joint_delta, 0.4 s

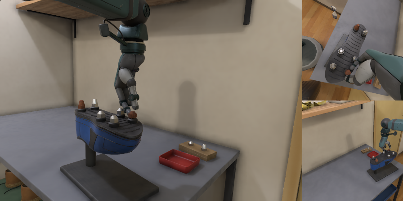R joints -33 31 60 89 -55, 515 277 217, -1 -60 -80, 2 80 -60, 12, tips 15 28 124, 15 66 126, 6 44 73. Torso joints 468. Base. Camera 291 -186 328, 51 84 -17, 86 -51 4

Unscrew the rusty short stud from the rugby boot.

R540518472510972501t500501500i500500500m500500502
